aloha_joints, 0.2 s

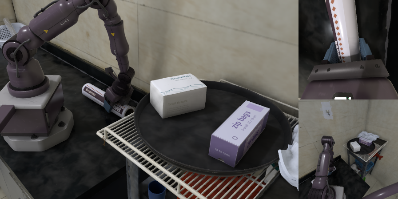R joints 1 51 14 120 25 28 30, 258 126 832, -33 33 -88, 70 71 0, 56. Camera 409 -832 1447, -1 85 -52, 100 1 0
[0.018, 0.893, 0.241, 2.101, 0.441, 0.494, 0.519, 0.60]

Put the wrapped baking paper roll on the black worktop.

[0.019, 0.908, 0.241, 2.095, 0.442, 0.484, 0.515, 0.53]
